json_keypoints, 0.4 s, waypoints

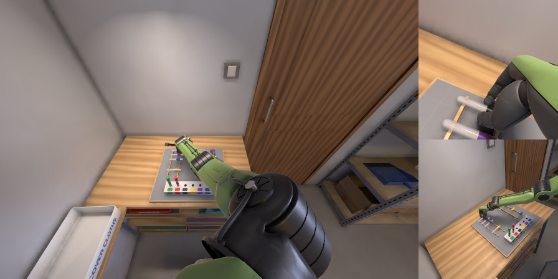R 675 -430 40, 24 14 -96, 63 -78 5, 5, tips 15 33 125, 15 62 125, 6 44 74, -10 40 66. Base. Head -51 44. Camera 102 -64 759, 45 -56 -69, -78 -63 0
{"arm": {"points": [645.8, -446.8, 154.7, 667.3, -420.3, 39.0, 682.9, -439.6, 40.1], "thumb": [15.3, 32.9, 124.6], "index": [15.4, 61.7, 125.3], "middle": [6.4, 43.9, 74.4], "ring": [-9.9, 39.9, 66.0]}, "base": [0.0, 0.0, 0.000], "head": [-0.888, 0.768]}

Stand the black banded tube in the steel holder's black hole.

{"arm": {"points": [645.7, -447.0, 154.7, 668.8, -422.4, 39.1, 681.4, -437.9, 40.1], "thumb": [15.3, 36.4, 124.1], "index": [16.5, 56.4, 125.3], "middle": [6.4, 43.9, 74.6], "ring": [-9.9, 39.8, 65.4]}}
